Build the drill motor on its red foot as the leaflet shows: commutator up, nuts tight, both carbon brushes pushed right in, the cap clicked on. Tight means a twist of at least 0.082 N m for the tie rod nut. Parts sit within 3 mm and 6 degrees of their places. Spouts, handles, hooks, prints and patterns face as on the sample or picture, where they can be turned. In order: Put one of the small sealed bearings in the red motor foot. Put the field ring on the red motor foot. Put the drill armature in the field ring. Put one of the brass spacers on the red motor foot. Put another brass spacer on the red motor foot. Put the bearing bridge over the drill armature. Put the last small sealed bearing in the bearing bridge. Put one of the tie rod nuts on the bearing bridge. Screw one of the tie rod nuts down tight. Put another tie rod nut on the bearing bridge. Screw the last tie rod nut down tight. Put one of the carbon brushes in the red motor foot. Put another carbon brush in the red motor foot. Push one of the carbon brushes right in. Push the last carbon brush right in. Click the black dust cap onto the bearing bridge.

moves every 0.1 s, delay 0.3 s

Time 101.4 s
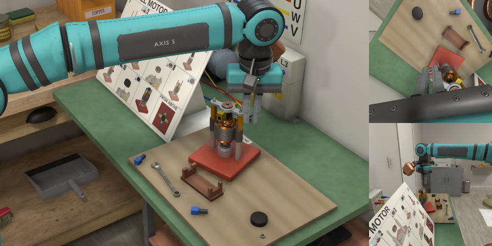C535 R535671499500600499400500495009

R495506512500491500500
R497506505500477500500
R498503502500459500500
R499500500500445500500
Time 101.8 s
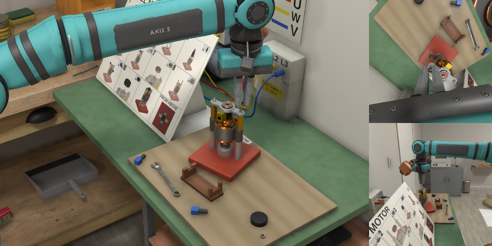C535 R531668509500600500402500482009

R499499500500439501500
R499499499500438501500
R499499499500441501500
R499499499500458500500
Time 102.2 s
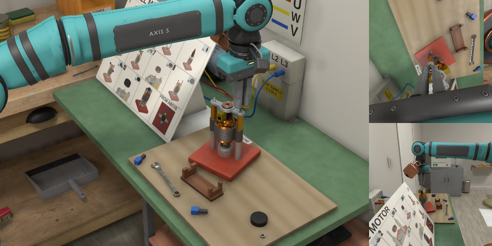C535 R531670510501600500420500440009

R499499500500477500500
hold
hold
hold
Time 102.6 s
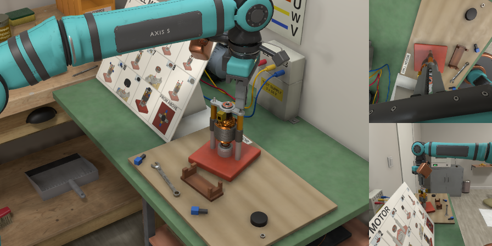C535 R531670509500600500470500405009

hold
hold
hold
R499499499
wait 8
R499501499
R499502499
R499504499
R499504500
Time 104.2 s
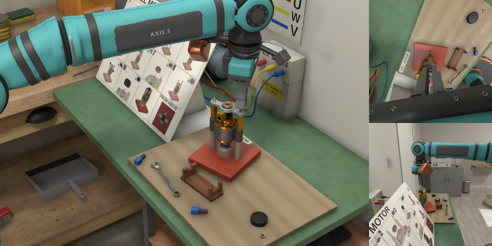C535 R531670509500600500473500404009

R499504500
R499503500
R499503500
R499503500
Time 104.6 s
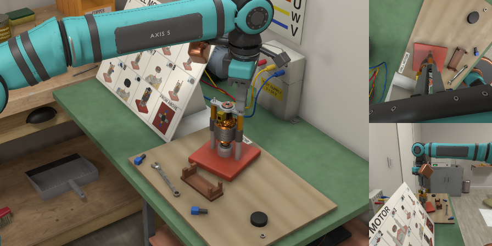C535 R531672509500600500473500404009

hold
hold
R499501500500521500500
R499501500500543500500
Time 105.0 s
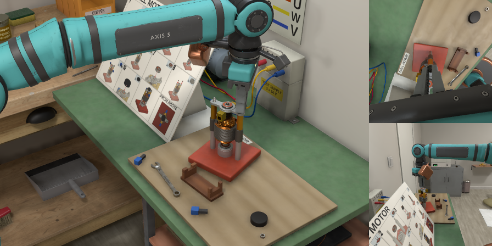C535 R531673509500600500473500404009

R499500500500561500500
R499500500500566500500
R499500500500567500500
R499500500500567500500
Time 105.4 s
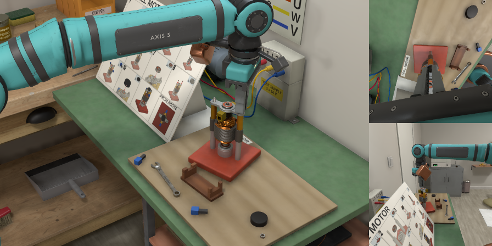C535 R531673509500600500455500410009

R499500500500568500500
R499500500500568500500
R499500500500568500500
R499500500500567500500
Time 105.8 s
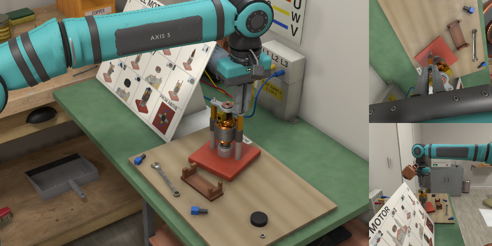C535 R531673509500600500406500466009

R499500500499567500500
R499500500499567500500
R499500500500568500500
R499500500500568500500
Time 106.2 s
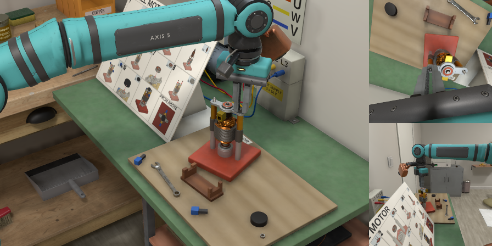C535 R531673509500600500409500542009

R499500500500568500500
R499500500500567500500
R499500500500567500500
R499500500500567500500
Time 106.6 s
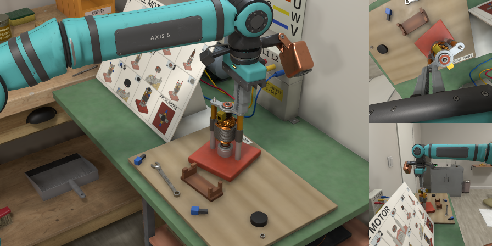C535 R531673509500600500466500594009

R499500500500568500500
R499500500500568500500
R499500500500568500500
R499500500500567500500
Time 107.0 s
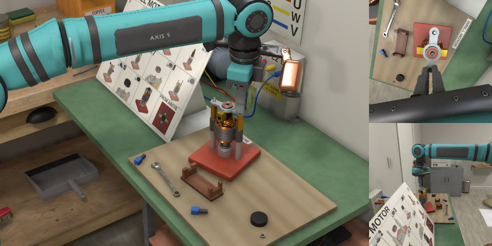C535 R531673509500600500541500591009

R499500500500567500500
R499500500500567500500
R499500500500568500500
R499500500500568500500
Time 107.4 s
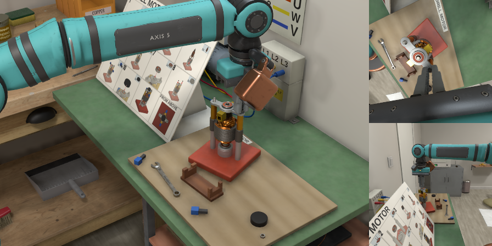C535 R531673509500600500593500536009

R499500500500568500500
R499500500500564500500
R499500500500546500500
hold
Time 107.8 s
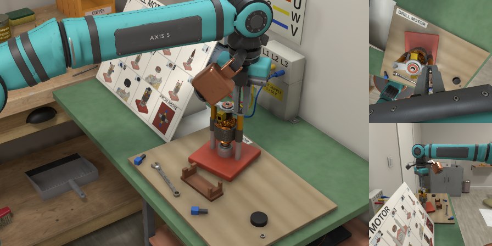C535 R531673509500600500591500460009

hold
hold
hold
R499500500500500500510
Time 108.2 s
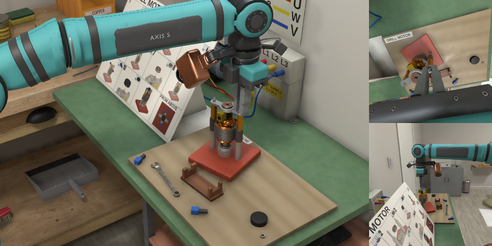C535 R531673509500600500554500416009

R499499500500500500506
R498499500500497500500
R498498499500478500500
R498498499500456500500
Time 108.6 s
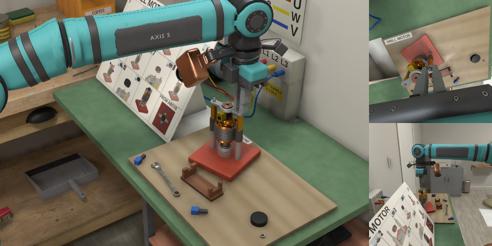C535 R531673509500600500553500415019

R499498500500439500500
R499499500500433500500
R499499500500431500500
R499499500500431500500
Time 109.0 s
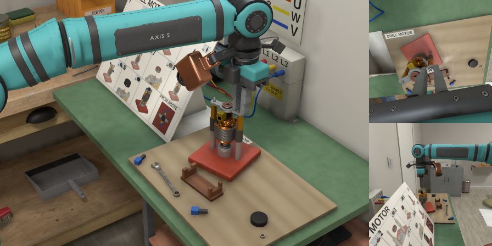C535 R531673509500600500569500428015

R499498500500431500500
R499499500500431500500
R499499500500431499500
R499499499500431499500
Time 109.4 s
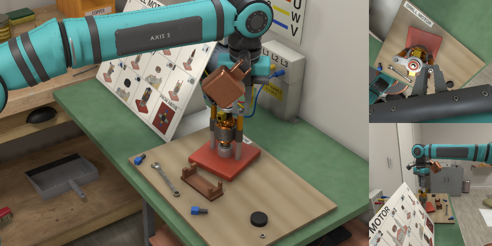C535 R531673509500600500600500498015

R499498499500431499500
R499498499500431500500
R499499500500431500500
R499499500500431500500
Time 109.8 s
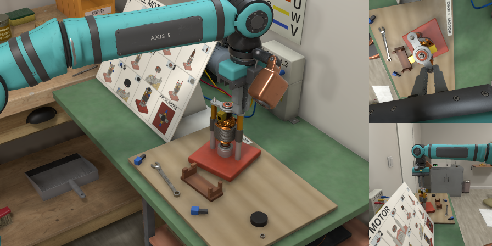C535 R531673509500600500571500571015

R499499500500431500500
R499499500500431500500
R499499500501431500500
R499499500501431500500
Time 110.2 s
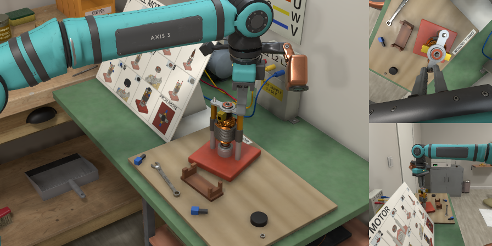C535 R531673509500600500498500600015

R499498499501431500500
R499498499500431500500
R499499500500431500500
R499499500500431500500
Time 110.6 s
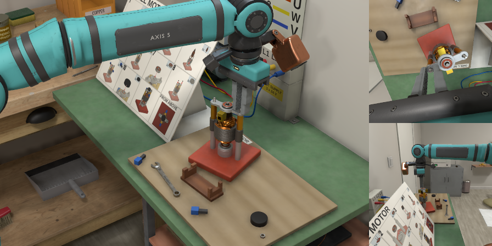C535 R531673509500600500427500568015

R498499500500431500500
R498499499500431500500
R499499500500431501500
R499499500500434501500
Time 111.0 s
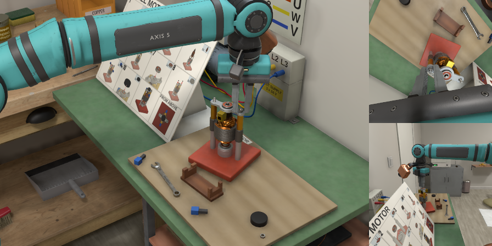C535 R531673509500600500400500495015

R500499500500453501500
R499499500500475500500
hold
hold
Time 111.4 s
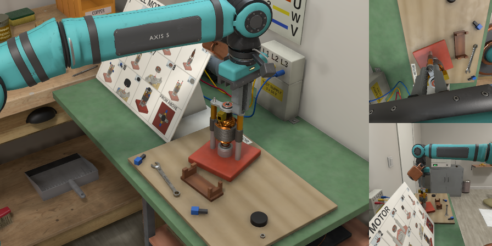C535 R531673509500600500434500425015

R499499499500500500500
R499499499500500500485
hold
hold
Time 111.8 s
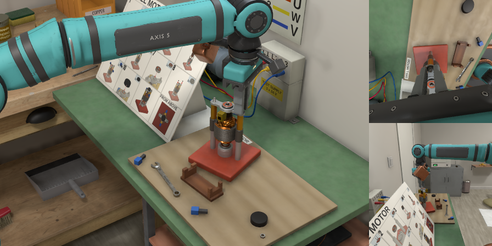C535 R531673509500600500452500412015

hold
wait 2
R499499500500522500500
R499499500500545500500
R499499500500563500500
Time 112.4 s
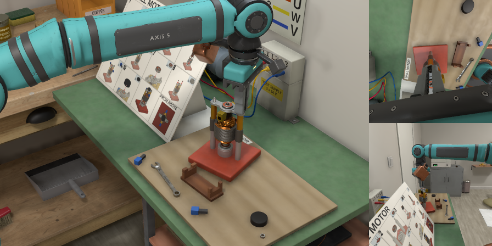C535 R531673509500600500453500412009

R499499500500568500500
R499499500500569500500
R499499500500569500500
R499499500500569500500
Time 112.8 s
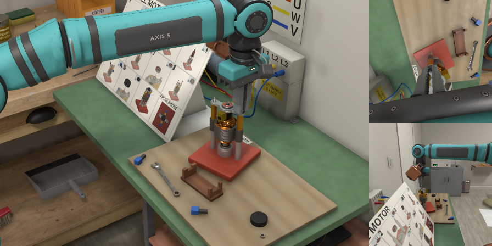C535 R531673509500600500416500445009

R499499500500569500500
R499499500500569500500
R499499500500569500500
R499498500500569500500
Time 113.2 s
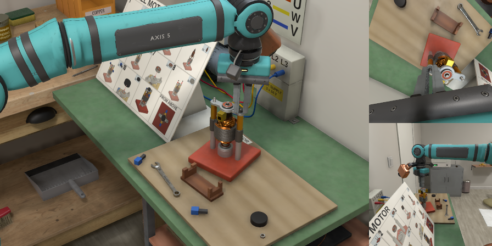C535 R531674509500600500402500522009

R499498500500569500500
R499498500500569500500
R499498500499569500500
R499498500499569500500
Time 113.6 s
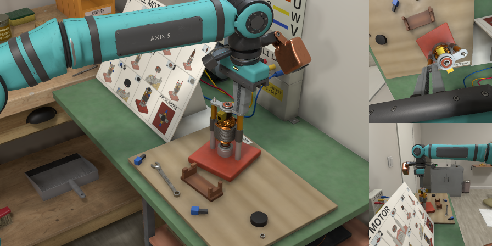C535 R531674509500600500448500586009

R499498500499569500500
R499498500499569500500
R499498500500569500500
R499498500500569500500
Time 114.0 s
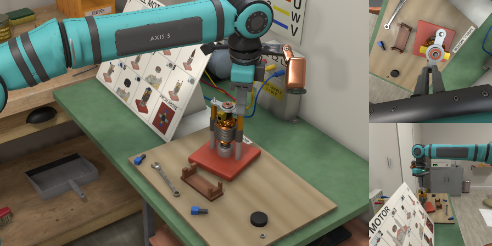C535 R531674509500600500526500597009

R499498500500569500500
R499498500500569500500
R499498500500569500500
R499498500500569500500
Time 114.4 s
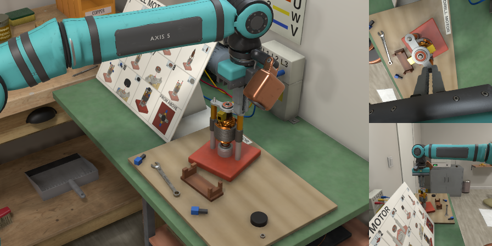C535 R531674509500600500588500548009

R499498500500569500500
R499498500500569500500
R499498500500566500500
R499498500500547500500
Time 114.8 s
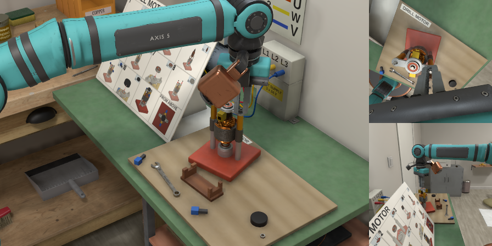C535 R531674509500600500596500471009

R499498500500525500500
hold
hold
hold
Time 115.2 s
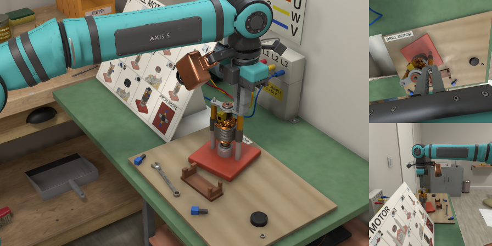C535 R531674509500600500556500417009

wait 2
R499498500500500500510
R499498500500500500506
R498498501500497500500
R498498500500478500500
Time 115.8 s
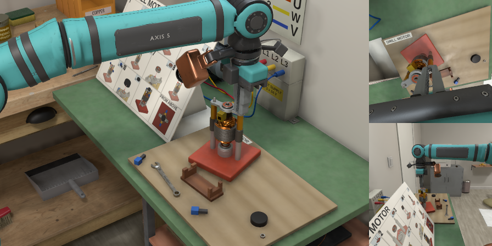C535 R531674509500600500553500415012

R499498499500456500500
R499499499500439500500
R499499500500433500500
R499499500500431500500
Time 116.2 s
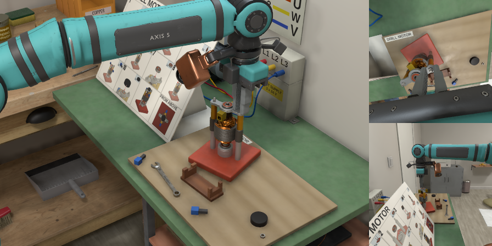C535 R531673509500600500563500422015

R499499500500431500500
R499499500500431500500
R499499500500431500500
R499498500500431499500
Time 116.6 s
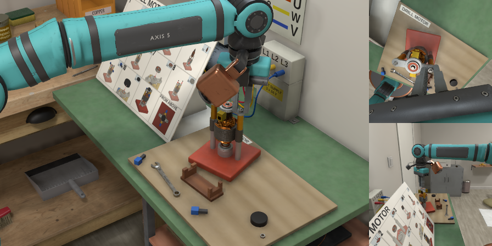C535 R531673509500600500599500488015

R499498500500431499500
R499499500500431499500
R498499500500431500500
R499499499500431500500
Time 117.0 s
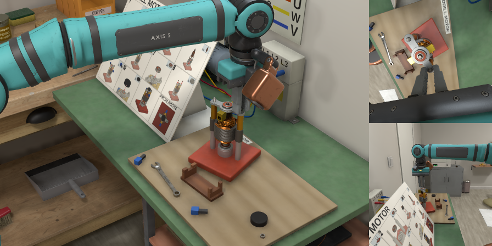C535 R531673509500600500578500563015

R499499499500431500500
R499499499500431500500
R499499500501431500500
R499498500501430500500
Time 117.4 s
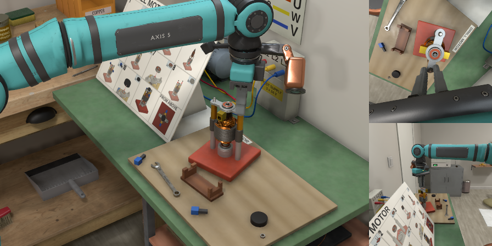C535 R531673509500600500509500600015

R499498500501430500500
R499499500500431500500
R499499500500431500500
R499499500500431500500
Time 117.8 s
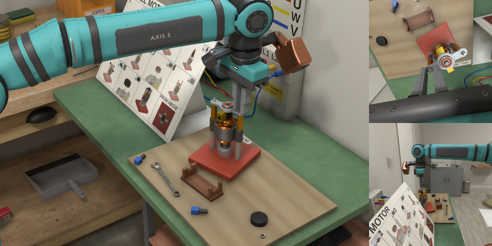C535 R531673509500600500434500575015

R499499499501431500500
R499499499501431500500
R499499499500431500500
R499499500500431500500
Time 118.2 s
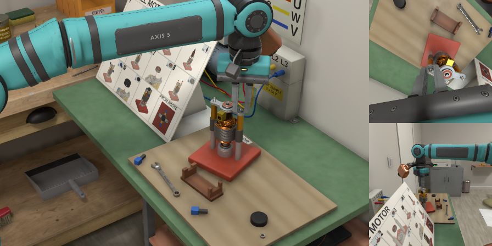C535 R531673509500600499400500504015

R499499500500435500500
R499499500500453501500
hold
hold
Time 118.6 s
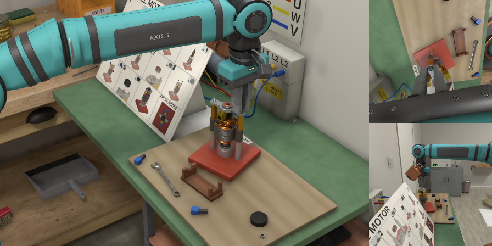C535 R531673509501600500428501431015

R499499500500498500500
hold
R498499500500500500485
hold
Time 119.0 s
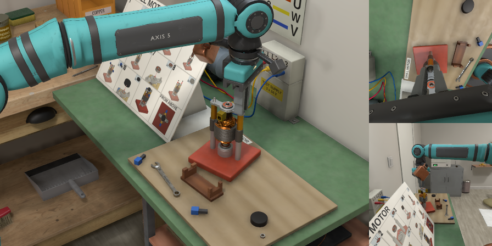C535 R531673509500600500453500412015

hold
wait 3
R499499500500522500500
R499499500500545500500
R499499500500563500500
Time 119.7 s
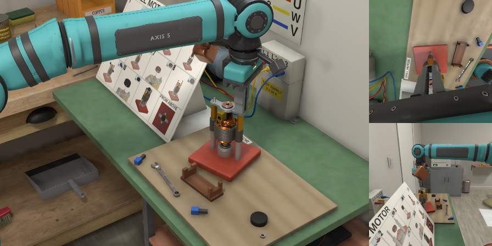C535 R531673509500600500453500412009

R499499500500568500500
R499499500500569500500
R499499500500569500500
R499499500500569500500
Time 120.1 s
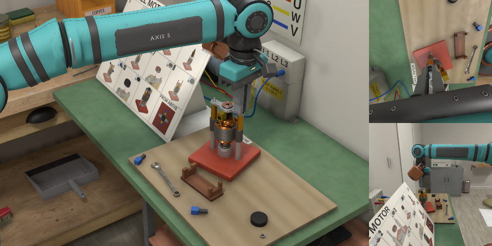C535 R531673509500600500422500437009

R499499500500569500500
R499499500500569500500
R499498500500569500500
R499498500500569500500
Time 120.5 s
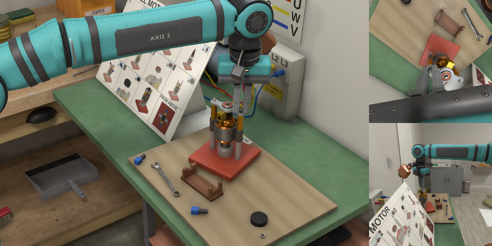C535 R531673509500600500401500512009

R499498500500569500500
R499498500500569500500
R499498500500569500500
R499498500499569500500
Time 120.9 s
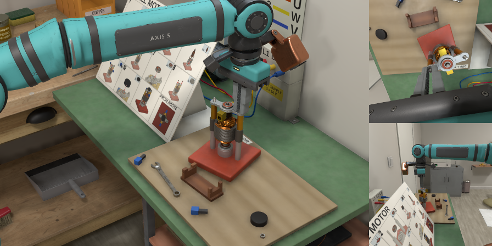C535 R531674509500600500440500580009

R499498500500569500500
R499498500500569500500
R499498500500569500500
R499498500500569500500
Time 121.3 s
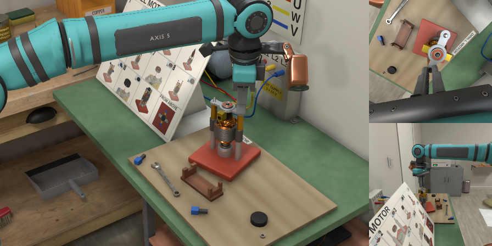C535 R531674509500600500516500599009

R499498500500569500500
R499498500500569500500
R499498500500569500500
R499498500500570500500
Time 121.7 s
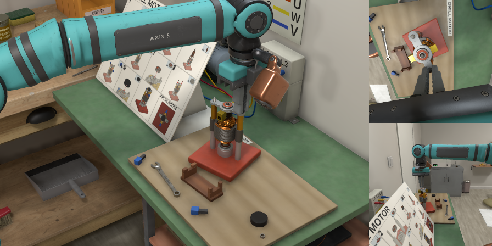C535 R531674509500600500582500557009

R499498500500570500500
R499498500500569500500
R499498500500565500500
R499498500500547500500
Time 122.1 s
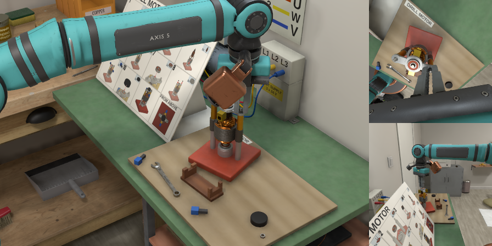C535 R531674509500600500598500480009

hold
hold
hold
hold
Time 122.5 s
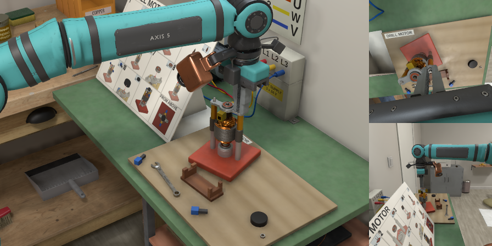C535 R531674509500600500559499419009

R499498500500500500510
R499498500500500500506
hold
R499499500
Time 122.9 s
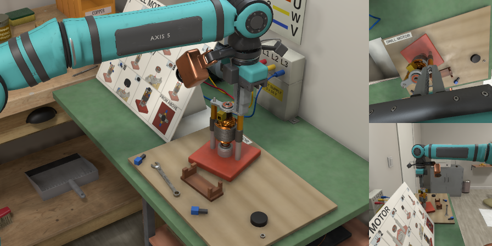C535 R531674509500600500553500415009

R499498500500496500500
R499498500500478500500
R499499500500456500500
R499499499500440500500
